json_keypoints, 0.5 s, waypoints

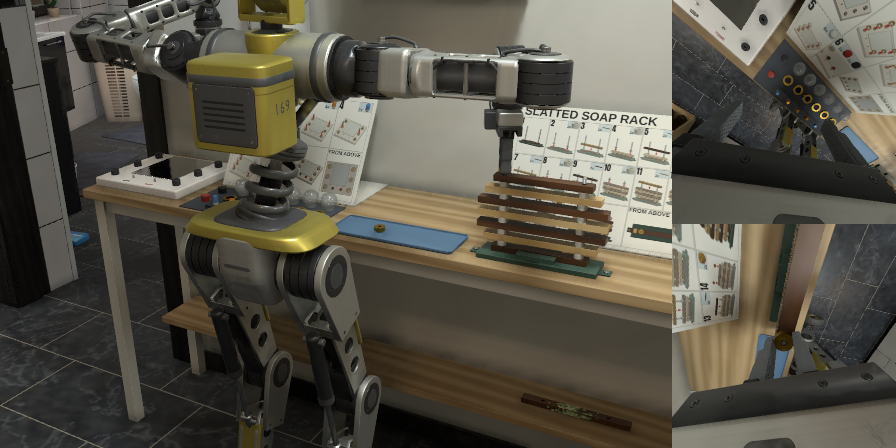R 287 -383 201, 0 1 -100, -91 -42 0, 24. L 320 380 315, 0 0 -100, 48 -88 0, 110. Base. Camera -1189 -851 670, 80 47 -36, 50 -87 -4
{"right": {"points": [287.0, -383.4, 320.9, 307.1, -373.4, 201.0, 266.8, -391.9, 200.9]}, "left": {"points": [320.5, 380.1, 434.8, 351.2, 323.0, 314.7, 289.0, 437.2, 314.9]}, "base": [0.0, 0.0, 0.000]}

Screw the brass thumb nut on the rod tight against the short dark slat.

{"right": {"points": [287.4, -383.9, 320.8, 302.0, -395.9, 200.7, 271.5, -371.1, 200.9]}, "base": [0.2, 0.0, 0.000]}
